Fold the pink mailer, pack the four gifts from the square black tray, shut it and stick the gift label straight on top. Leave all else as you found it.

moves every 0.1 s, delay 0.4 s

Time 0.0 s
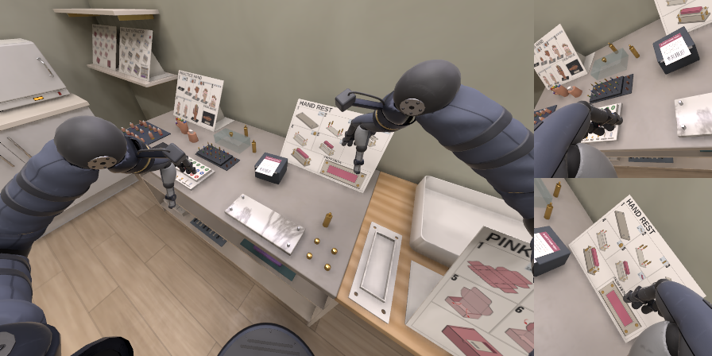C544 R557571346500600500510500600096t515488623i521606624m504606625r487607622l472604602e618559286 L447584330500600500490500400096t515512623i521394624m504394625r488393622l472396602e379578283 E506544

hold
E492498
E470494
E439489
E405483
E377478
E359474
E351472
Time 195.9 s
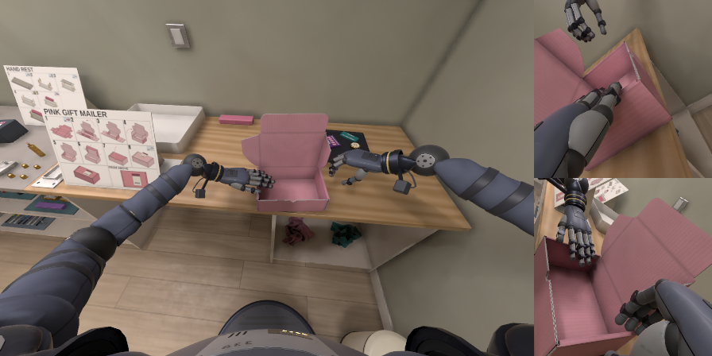C548 R560609348475595518424469557031t515524625i521570625m504570625r488570622l473573609e635567262 L484639353530595504405530492027t555394570i527357597m504347602r482355598l460376584e402602288 E500549

L499493500t502504507l500502501
L501482501499500504500l500501500
L504472501499500505500t502503504l500501499e497483512
L509462503499499509500t501500500
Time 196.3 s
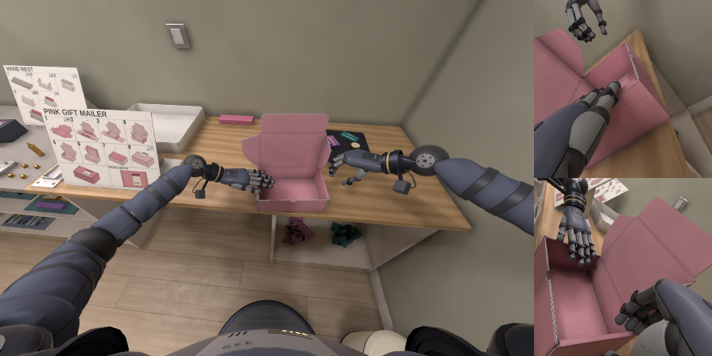C549 R560609348475595518424469557031t515524625i521570625m504570625r488570622l473573609e635567261 L483639352530595503405530492027t554394572i527357597m504347602r482355598l459375583e402601287 E500549

L513458504499498512500t500499498l500497497
L516460505499498513500t499498497
L515467505499498511500
L508480503499499507500
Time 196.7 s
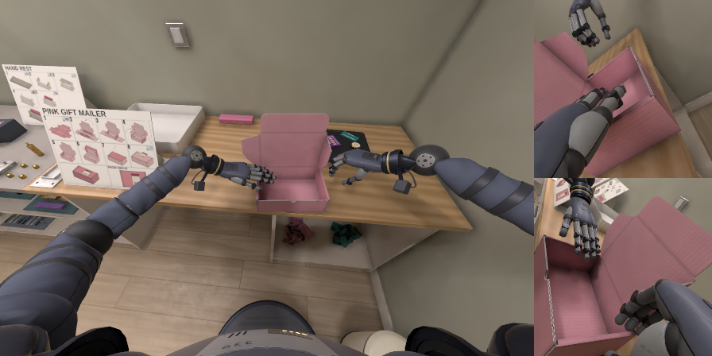C549 R560609348475595518424469557031t515524625i521570625m504570625r488570622l473573609e635567261 L485628353522597502403522491031t557398577i527357597m504347602r482355598l460379588e401595292 E500549

Ll499498498
hold
hold
R499502492498499497500 L494509499501501496500l500501501
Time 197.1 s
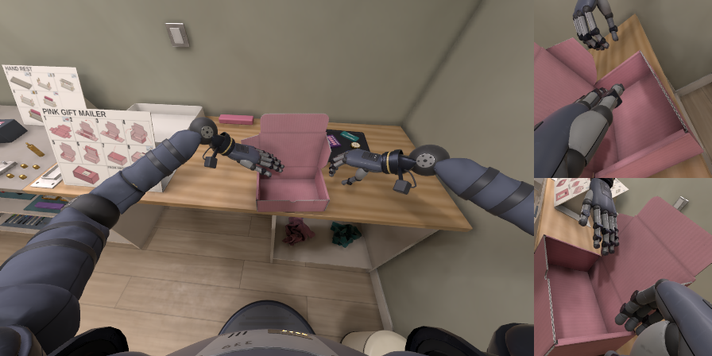C549 R560610348475595518424469557031t515524625i521570625m504570625r488570622l473573609e635567261 L490614354507600501401507488029t556396574i527357597m504347602r482355598l460377585e406586301 E500549

R499503483496498494500 L487517498501503492500l501502502
R497503478494497492500 L481523497501504490500
R496504476494497491500 L479524498501503489500
R497504478494497491500 L481523498500503490500
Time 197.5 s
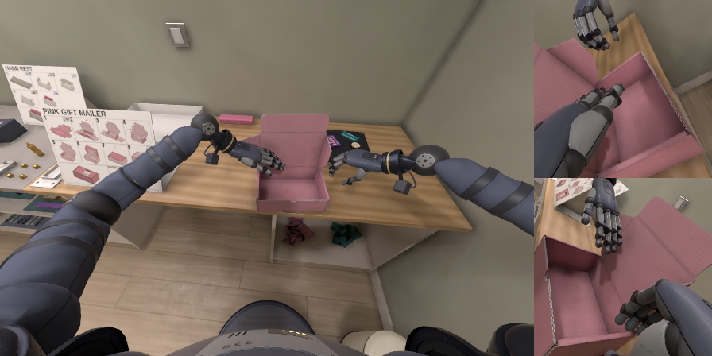C549 R560610347475595518424469557031t515524625i521570625m504570625r488570622l473573609e635567261 L490614354507600501401507488029t556396574i527357597m504347602r482355598l459375583e407585301 E500549

R499503482495498493500 L486519498500503492500
R499502489497499496500 L492512499
hold
L500500500500500500500
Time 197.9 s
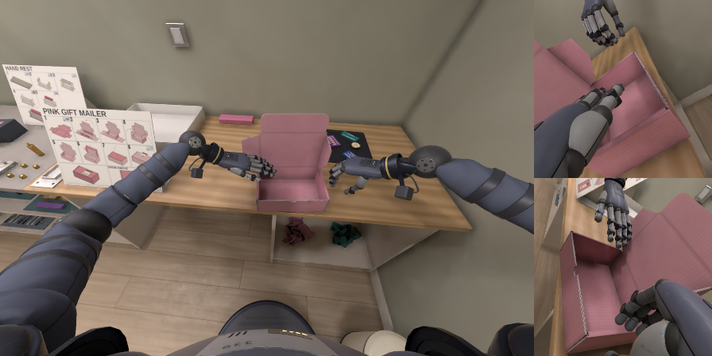C549 R560612337488599508418485555031t515524625i521570625m504570625r488570622l473573609e636564260 L482625353524597501403524494029t556396574i527357597m504347602r482355598l460377585e400594292 E500549

hold
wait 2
R500499499
R499499499
R499499499
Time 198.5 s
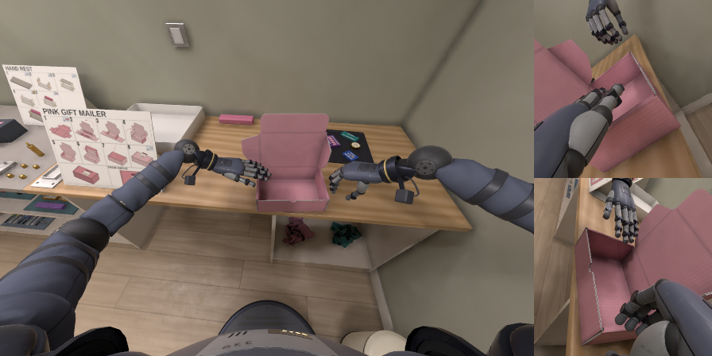C549 R559612334491599505417490555031t515524625i521570625m504570625r488570622l473573609e636564259 L479628353527596501404527495029t556396574i527357597m504347602r482355598l460377585e399596290 E500549

hold
hold
Ri500501500
Rt512506500i501510501m500503501r500501500
Rt537522494i502532498m500521504r499511502l499503500
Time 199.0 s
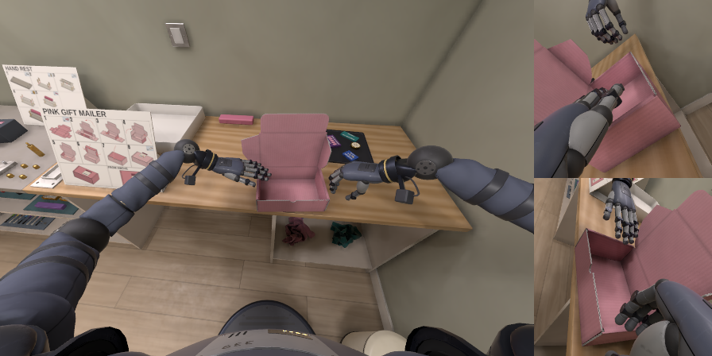C549 R559612333491599505417490555031t515524625i521570625m504570625r488570622l473573609e636564259 L480628353527596501404527495029t556396574i527357597m504347602r482355598l460377585e400596290 E500549

Rt550542479i504556486m500554497r498534500l495515498
Rt539557463i505556476m500568484r496553491l491531491
Rt506560455i504541474m501553478r496559476l490539483
Rt489542467m501526483l493529483
Rt489520484i501508492m501510491l496519484
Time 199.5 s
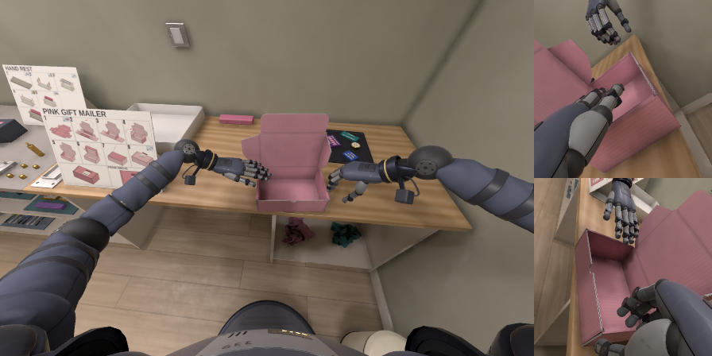C549 R559612333491599505417490555041t551543620i523602624m504594630r487584624l471577609e636564259 L480628353527596501404527495029t556396574i527357597m504347602r482355598l460377585e400596290 E500549

Rt493507495m500508492r500507493l498509491
R499501500t496502499
R491505503499498498500t497501500r500502498l500502498e496502512
R482510507498496496500l500501499
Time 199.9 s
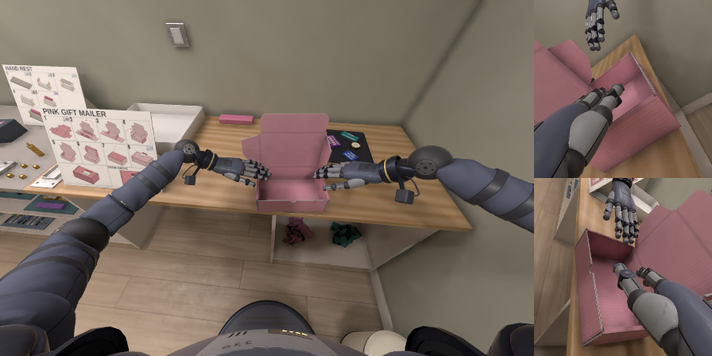C549 R559612333491599505417490555028t559602575i527643598m504647608r483642601l461617591e636564259 L480628353527596501404527495029t556396574i527357597m504347602r482355598l460377585e400596290 E500549

R475514512497495495500
R472517513497495495500
R471519513498495496500
R473521513499494497500 L500500499
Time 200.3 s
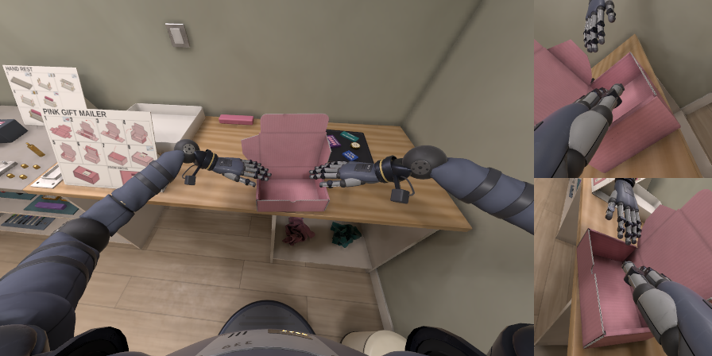C549 R555614335494600504415493553030t556604574i527643597m504653602r483645597l460622585e634566265 L479628353527596501404527495029t556396574i527357597m504347602r482355598l460377585e399596290 E500549

R475525515500493499500 L500504499
R476528516500493500500 L500508500
R477530515500494500500 L500513500
R477531513500495500500 L500515500
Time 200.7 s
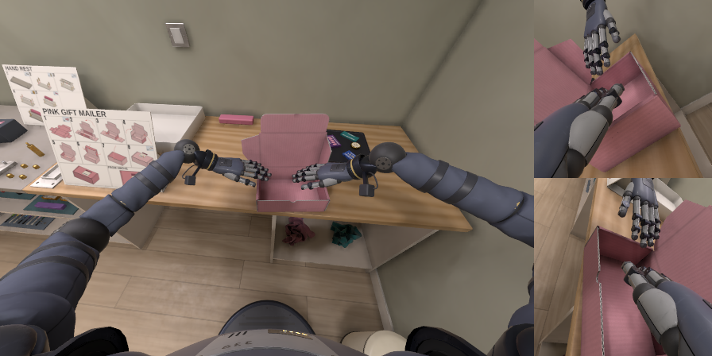C549 R545621340499600500412499547030t556604574i527643597m504653602r483645597l460623585e628571276 L480628353527596501404527495029t556396574i527357597m504347602r482355598l460377585e400596290 E500549

R477529508501497500500 L500514499
R476526503 L500512500
R477522499e485510509 L500510500
R480516499 L500509500
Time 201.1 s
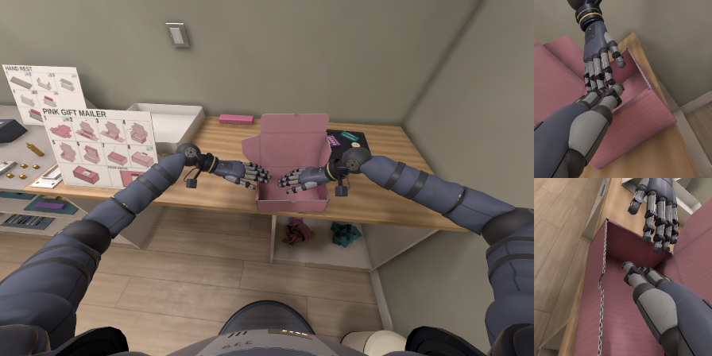C549 R534635347500600499407501537030t556604574i527643597m504653602r483645597l460623585e616581288 L480633353527596501404527495029t556396574i527357597m504347602r482355598l460377585e400598289 E500549

R485510499 L500508499
R489506499 L500508499
R491503500 L500507499
R493501500 L500507500l500502503
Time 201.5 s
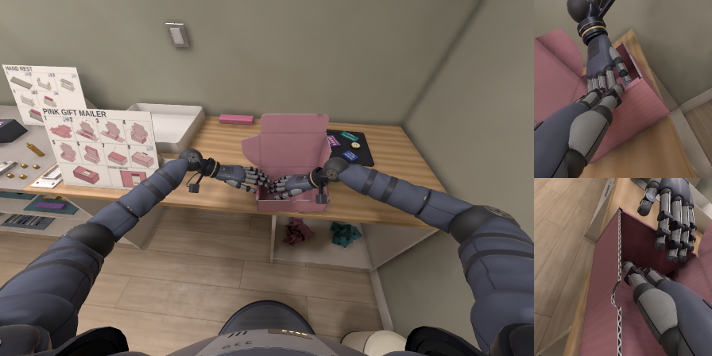C549 R524645347500600499407500536030t556604574i527643597m504653602r483645597l460623585e609586292 L480638353527596501404527495029t556396574i527357597m504347602r482355598l460376584e401600288 E500549

R494501500 L499507500
R494501500 L499507499l500503504e499498502
R495501500 L499510499l500504505
R495501501 L500513500l500506507
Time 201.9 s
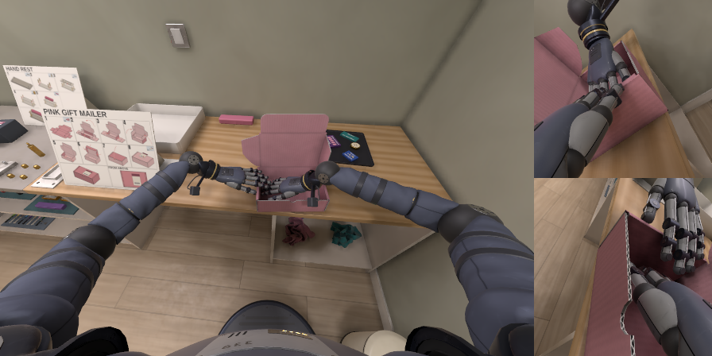C549 R520646348500600500407500537030t556604574i527643597m504653602r483645597l460623585e606587294 L480639353529596502404529495029t556396574i527356596m504347602r482355597l460374581e402601288 E500549

R496501501i500501499m502501499 L500517499l500505507
Ri501502498 L499520499i500502502l500506507
R496502501m503502498 L499520499r500502502l501507509
Rm503503497 L499520499t499501502r500503503l501509511
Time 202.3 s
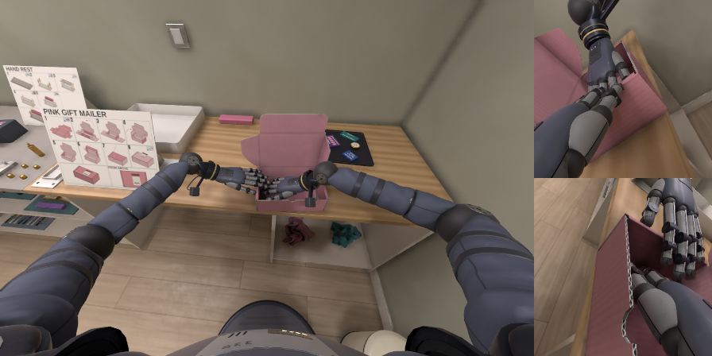C548 R519646348499600500407499537028t556604574i526642598m503652603r483645597l460623585e606588294 L480640354530595503405530496029t556396574i527356595m504347602r482354596l460374581e401600288 E500549

Ri501500499m504503497 Li500502503r500504504
Ri501501498m504503496 Lt498500502i499504506l501511512
Rm504504496 Lr500503504l501512513
Ri502504495m505505495 Li500505506r500501502l501512513
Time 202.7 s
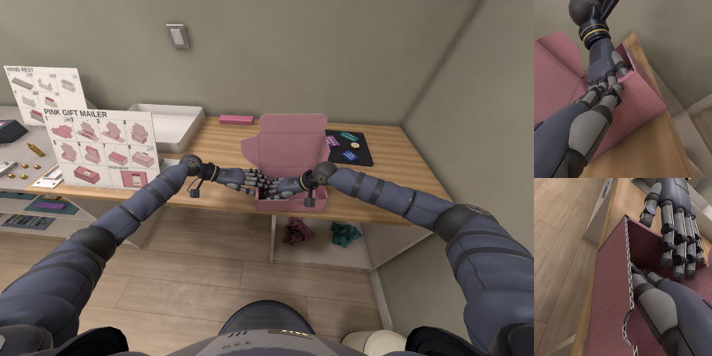C548 R518646348499600501407499538028t556604574i526642599m503652604r483645597l460623585e605588295 L480641355532594504406533496030t556396573i527355594m504346601r482354595l460373579e402602288 E500549

Li500507508r500502503l501511511
R498501501m505502497 L498518498t500500501i500507508l501511511
R502501501i501503496m505504494 L498515498i500506507
R507502501 L498511498i500506507l501513513
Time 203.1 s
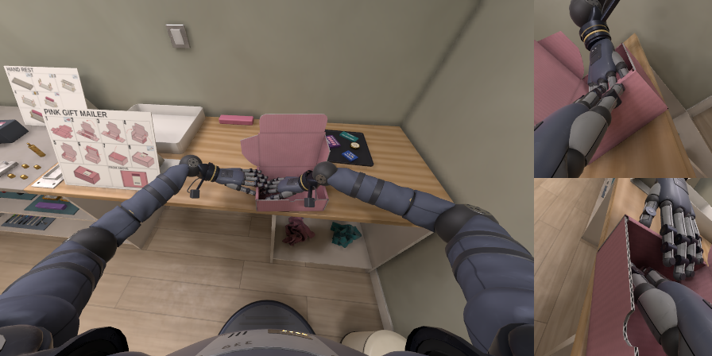C548 R518646348499600501407499538028t556604574i526642598m503652604r483645597l460623585e605588295 L480640355533594505406533497031t556396575i527353593m504347602r482355597l460374581e402602288 E500549

R509503501m503504494 L498507498l501513514
R508505502i500499501 L498503498t499499499l501513513
R506509502i499498503m500500499 L498499498l501511511
R504513501m499499500 L498496499t498498498i500502502r500499499
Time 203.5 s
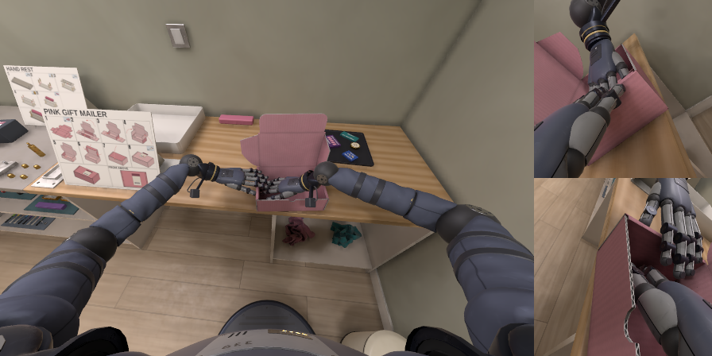C548 R520646348499600500407499537031t556604574i528645594m507654602r483645597l460623585e607588294 L480640354532595504405532497030t556397576i527357597m504347602r482356598l460376583e402601288 E500549

R504515501m498499501 L498494500t499499499i500499499r500498498
R504516500m498498501 L498494500t500500499i500496496l503507507
Rm497497502r499498502 Li500496496l503507506
R503512500i499497504m496496503 Li500497497l503504504
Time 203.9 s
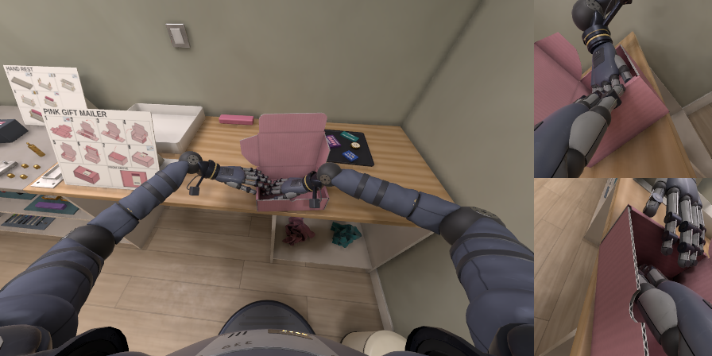C549 R522648348498600501407498536032t556604574i527644595m509657597r483646596l460623585e607588292 L480637353529596503404529496027t556396575i526361602m504347602r482357600l459381589e401600288 E500549

Rr499496505 Ll502502502
Ri499496505m495494505 Ll502501501
Ri499495506m495496504r498495506 L498499501i500500499l502500500
Ri499494507m494495506r498494507 L498492501i500499499l502499499
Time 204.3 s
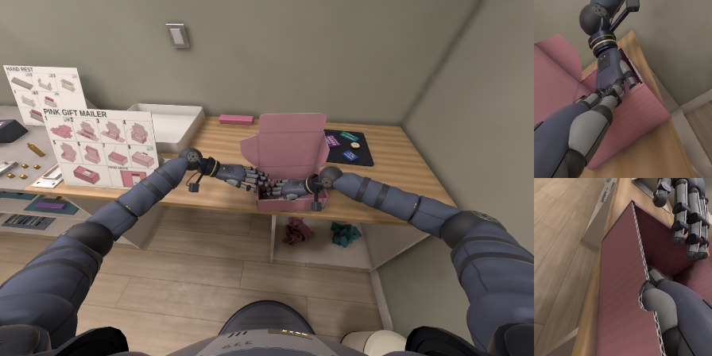C548 R522650348495600503407495536034t556604574i527646593m509660594r483648594l460623585e608590291 L480635353527596502404528496029t555396574i527357598m504347602r482355598l461385593e401599289 E500549

Ri499494507m494494507r498494507 L499484502i500500499l501499499
Ri499493508m495494507r499493508 L501478502500500501500l499496496
Rm495494508r499492508 L504476503500499504500i500501501l498495494
Ri500493508m496494509r499492508 L510472504499497508500l498495494
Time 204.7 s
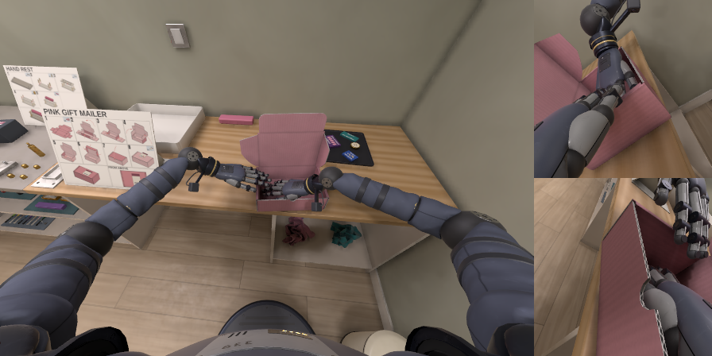C548 R522650348495600503407495536034t556604574i527646593m507658593r483648594l460623585e608590291 L480635353527596501404527496029t556396574i527357597m504347602r482355598l462384593e401598289 E500549

Ri500492509m496493509r499492508 L514470505498496512500e507476522
L515472506499496513500e510474523
Rm497493509r499494507 L512479505499497510500
Ri500493508m497493509r499494507 L507490503499498505500
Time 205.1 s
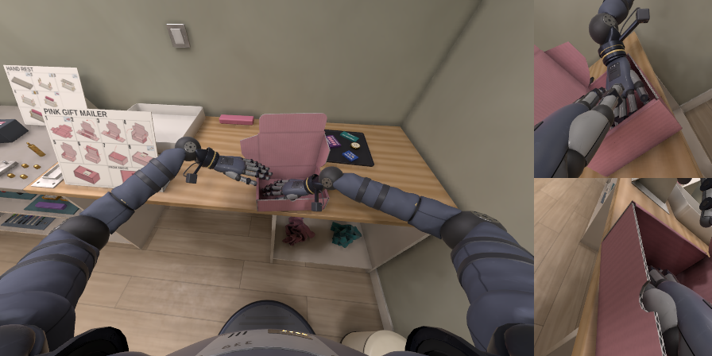C548 R522649348495600503407494535032t556604574i526645595m504657596r482646596l460623585e608590291 L481623354521598502403521493030t556396574i527356597m504347602r482355598l461379587e400593293 E500549

Rm497492509r499493508
Rm497493509
Rm497492509
Ri500493507m497492510
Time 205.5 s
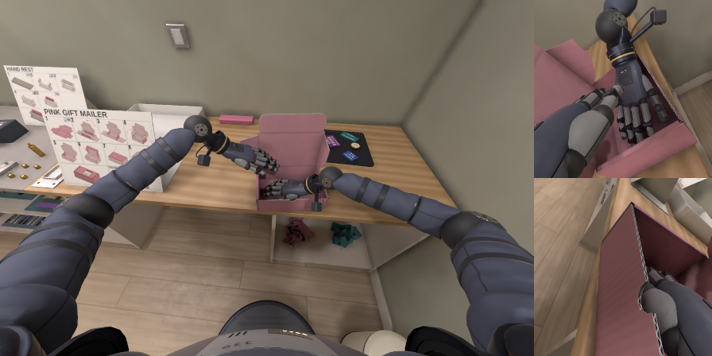C548 R522650348494600503407494535032t556604574i527644596m504657597r482645596l460623585e608590291 L485614355507600501401507489029t556396574i527357597m504347602r482355598l460378585e403586300 E500549

Rm497490511
Rm497490512 L501502503
Rm497488513 L501502504
Ri500494506m497489512r500494506
Rm497488513
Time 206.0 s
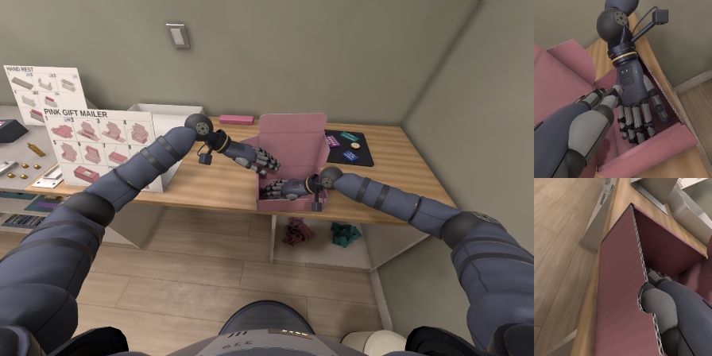C548 R522649348494600504407493535031t556604574i527643597m504656599r482645598l460623585e608590291 L486614355507600501401507489029t556396574i527357597m504347602r482355598l460378585e404585301 E500549

Rm497488512
Ri500495505
Rm497487512r500495505 Lt504502502i500502503
Rm497488512r500496504 Lt520521513i498511511m500507507r501503503
Ri500496504m497487513 Lt520550532i496520518m500519516r502512511l502502504
Lt496578545i495527520m500534520r503519516l505507508
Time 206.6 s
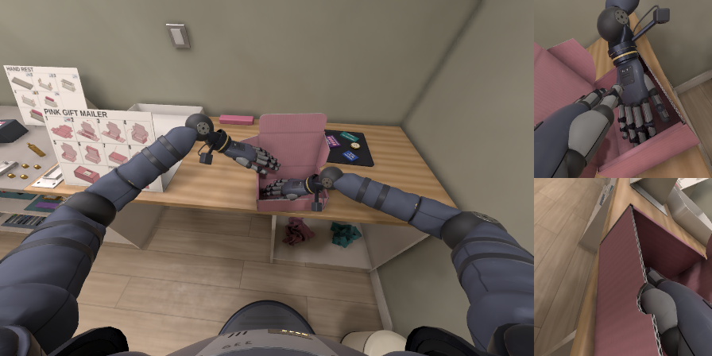C548 R522649348494600504407493535030t556604574i527642598m504655600r482644599l460623585e608590291 L486615356507600501401507489029t556396574i527357597m504347602r482355598l460378585e405585301 E500549

Rm498486514r500496504 Lt452591539i496526516m499534516r504525517l509514514
Ri500496504 Lt445566521m499524508r503524513l509515513
Rm498485515r499497504 Lt457539503i499510504m500514502r502519508l506511509
Lt481517497l503505503
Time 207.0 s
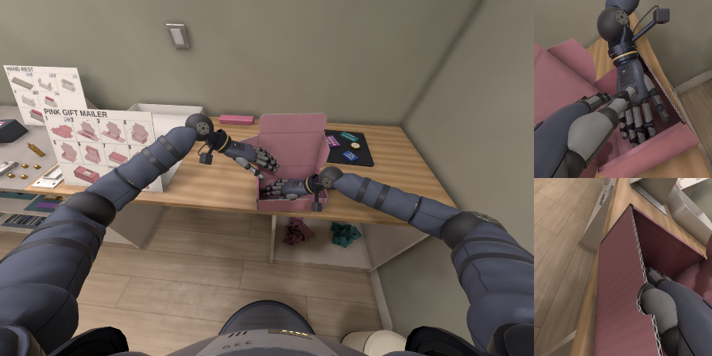C548 R522649348494600504407493535030t556604574i527643598m504655600r482644598l460623585e608590291 L486615355507600501401507489047t577427595i524371611m504360614r484363605l461378587e405585301 E500549

Rm497484515 Lt491504499i500504501m500504500r500505501l501502502
Rm497484516r499495505 L498500501500500499500t496491500i500512501m500510500r500510500l501507504
Rm497483516r500495505 L495498500500499496500t498488500i500516501m500513500r500512500l501509505
Rm497483516 L493496500501497493500t499489500i500514501m500512500r500511500
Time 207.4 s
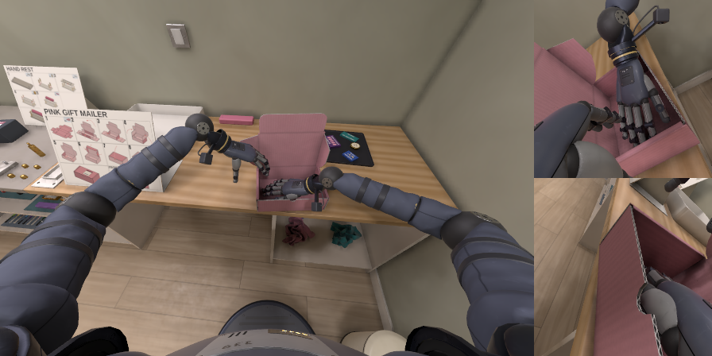C548 R522649348494600504407493536030t556604574i527643597m505655600r482644598l460623585e608590291 L486615355507600501401507489096t524504626i521393624m504390625r487389621l471394601e405585301 E500549

Rr499497502 L491494500501496492500t500490499i500513500m500512500r500512500l501509504
Rm497483516 L490494499501496492500t500488500i500512500m500512500r500512500l500510503
Rm497482517r499498502 L490494499501496491500t500488500i500511500m500512500r500512500l500511502
Ri499497504r499498502 L490496499501497491500t500488500i500512500m500512500r500512500l500512501
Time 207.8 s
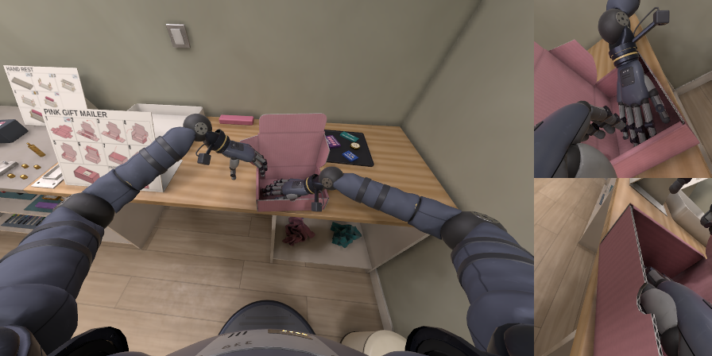C548 R522649348494600504407493536030t556604574i527642598m505655600r483644599l460623585e608590291 L485614355511599502401511487078t515499624i521408625m504404625r487403622l472402606e402586298 E500549

L489498499501497491500t500490500i500505500m500512500r500512500l500511500
Ri499497503m497481518r500498502 L487500500501496492500t500492500i500505500m500510500r500510500l500510500
Rr500498503 L485501500502496493500t500497500i500504500m500501500
Ri500498503m497480518 L483502501502497493500t501484497i500512498m500503499
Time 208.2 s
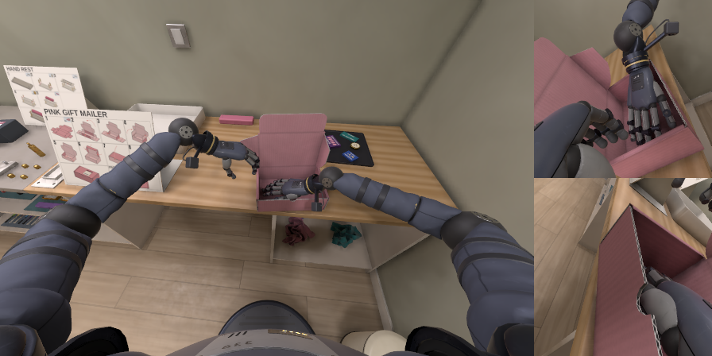C548 R522649348494600504407493536030t556604574i527642598m504655600r482644598l460623585e608590291 L481610354523597505405524482051t515486624i521422625m504418625r487417622l472415609e396589292 E500549

Rr500498502 L481504502501497493500t500499500i500502500m500501500
Rr500499501 L481504504501497493500t501488497i500506498m500506499l500501500
Ri499498502m497479518 L482505507501497493500t499506501i500495501m500501501
L486507514501498493500
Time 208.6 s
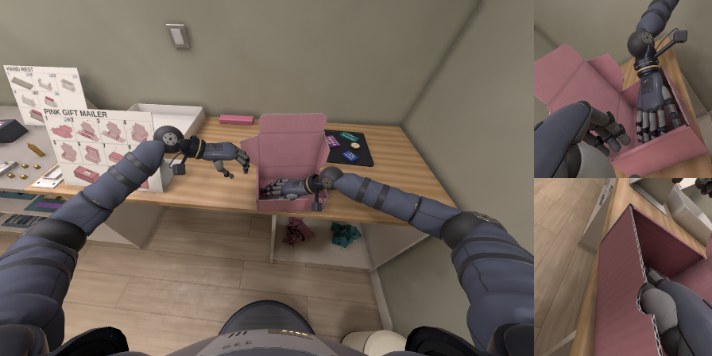C548 R522649348494600504407493536030t556604574i527643598m504655600r482644598l460623585e608590291 L475610353534594509409535478034t515477624i521430625m504427625r487429622l472427609e390591285 E500549

Rm497479518 L491510522501500492500
Rm497479518 L495515534500501491500
Ri500499500 L497521546498501491500e532509527
Ri500500499m498479518r500500499 L501522550497501491500e539504535
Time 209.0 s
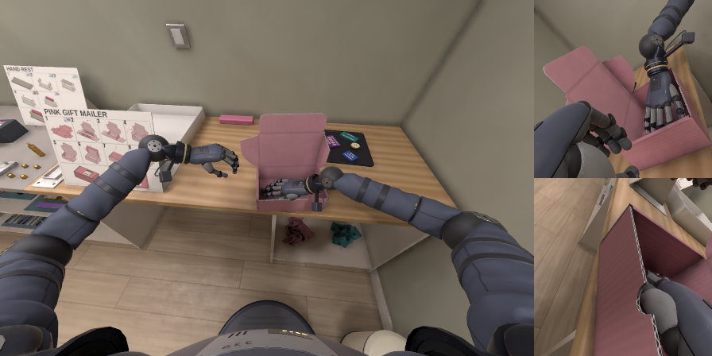C548 R522649349494600504407493536030t556604574i527642599m504654601r482644598l460623585e608590291 L467611355543589513414545475023t515471623i521434625m504431625r487429622l472428609e388594279 E500549

Ri500500499 L504519547497501492500e543498538
Ri500500499m498479519r500501499 L510514534496501494500e537494531
Ri500500498 L516507519495501497500
Ri500500498m497478519 L520503507495500499500
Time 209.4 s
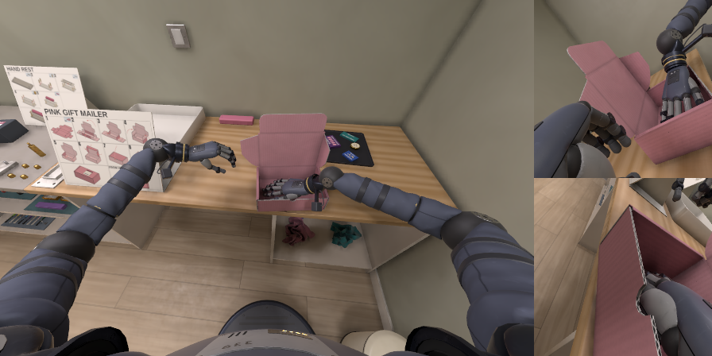C548 R522649349493600504407493536029t556604574i526642599m504654601r482644599l460623585e609590291 L466617370555583511421556475030t515476624i521431625m504430626r487429622l472428609e401598290 E500549

Ri500501497 L522500501496499499500
Ri500502496 L519500495497499499500
Ri500503495 L512499489498500500500
Ri500503494m497477520 L505498483500500501500
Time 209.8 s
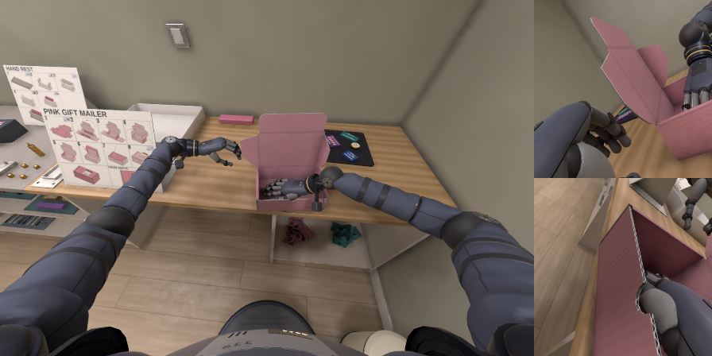C548 R522649348493600504407492536030t556604574i527642599m505655601r482645597l460623585e608590291 L471621382562578505425561473030t515476624i521431625m504430626r487429622l472428609e413596299 E500549

Ri500504493m497476520 L502498478502500501500
Ri500504492 L501498482503500500500
Ri500504493 L501499492i501500500
Ri500500499m497475521
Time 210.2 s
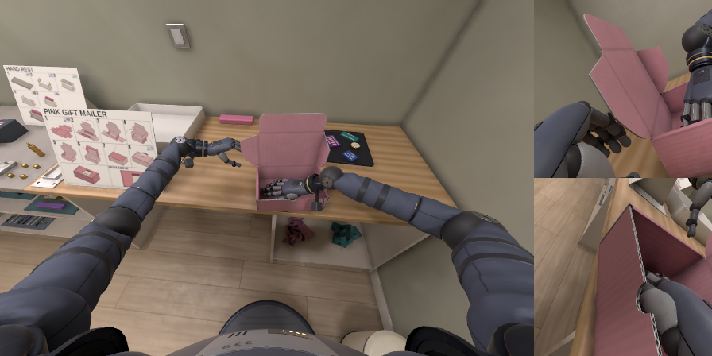C548 R522649348493600504407493536031t556604574i527643597m505655600r482645597l460623585e608590291 L478620378563578502426560471030t515476624i521431625m504430626r487429622l472428609e411599296 E500549

Ri500497504 Li502499500
Ri500497504m496475521
Ri500497504m496474521 L504499495500499502500i501498500
L508496486502497506500e483497489
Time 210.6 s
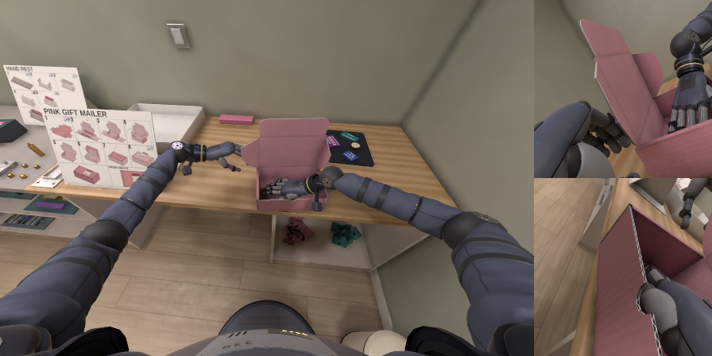C548 R522649348494600504407493536032t556604574i527647591m505655600r482645597l460623585e609590291 L478619372562578505426561472030t515476624i520431625m504430626r487429622l472428609e407601291 E500549

Rm496474522 L513492479503495509500e476494487
L517490477503494511500i501497501e476490489
Rm496474522 L522490479503492512500
Rm496473522 L527489482502489512500i501497501
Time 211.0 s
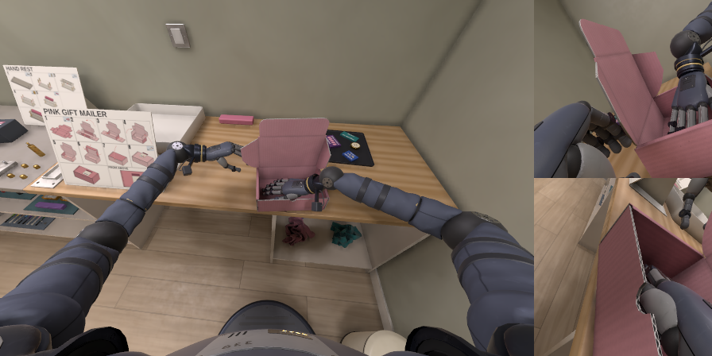C549 R522649348493600504407492536031t556604574i527644595m505655600r482645597l460623585e609590291 L478619371561579506425560471030t515476624i521432625m504430626r487429622l472428609e406602290 E500549

L533490486500487509500i501497500
L538492491499485506500i501497500
Rm497472522 L539493500499485503500i499500500
L536493511499485501500i499501500
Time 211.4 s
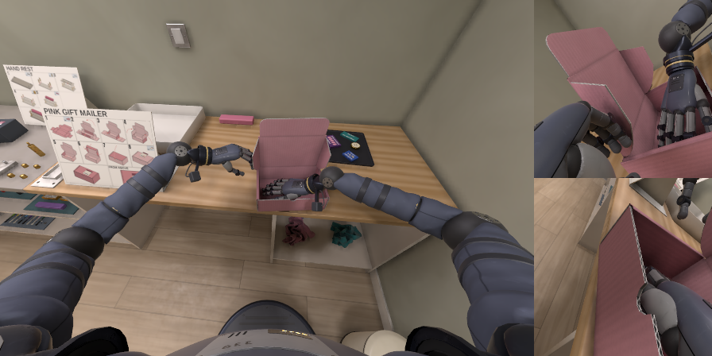C548 R522649348494600504407493536030t556604574i527643596m504655601r482645597l460623585e609590291 L486615361545588516419547465030t515476624i521431625m504430626r487429622l472428609e395595287 E500549

L530494522500487501500i499502500m500498500
L524495532500488501500m500499500
L515496527500492501500
L504499512499496501500m500501500r500498500
